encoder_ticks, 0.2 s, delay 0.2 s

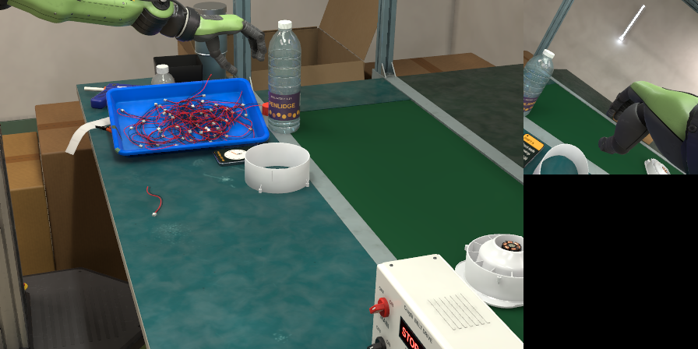R joints -28 50 109 -13 48, 440 -348 273, 48 4 -88, 87 8 48, 41, tips 15 20 124, 21 74 125, 4 77 125, -12 76 122. Torso joints 901. Camera 25 -1896 781, 25 87 -43, 96 -28 0
1726,2618,3291,1899,2589,41,15,20,124,21,74,125,4,77,125,-12,76,122,901

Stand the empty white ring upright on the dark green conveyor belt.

1728,2614,3287,1901,2585,42,15,18,125,21,76,125,4,75,125,-12,76,122,901
